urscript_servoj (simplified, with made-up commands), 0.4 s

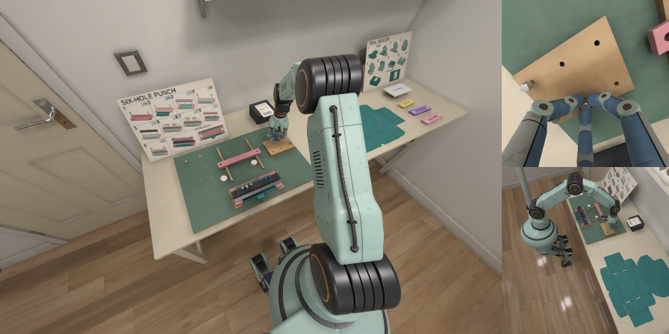R joints 20 42 80 5 49 -53, 533 -207 836, 1 0 -100, 87 49 1, 8, tips 0 -11 147, 11 6 146, -11 6 147. Torso joints 233. Base. Head -26 56. Camera 39 179 1469, 51 -25 -83, -44 -90 0
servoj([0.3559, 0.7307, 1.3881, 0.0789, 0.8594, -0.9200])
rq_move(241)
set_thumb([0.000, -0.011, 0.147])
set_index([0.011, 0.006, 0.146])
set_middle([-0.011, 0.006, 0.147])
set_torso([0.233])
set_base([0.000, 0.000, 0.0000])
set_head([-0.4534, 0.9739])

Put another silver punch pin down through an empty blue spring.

servoj([0.3488, 0.6275, 1.4702, 0.0759, 0.8794, -0.9098])
rq_move(255)
set_thumb([0.000, -0.003, 0.142])
set_index([-0.001, 0.000, 0.140])
set_middle([0.000, 0.000, 0.141])
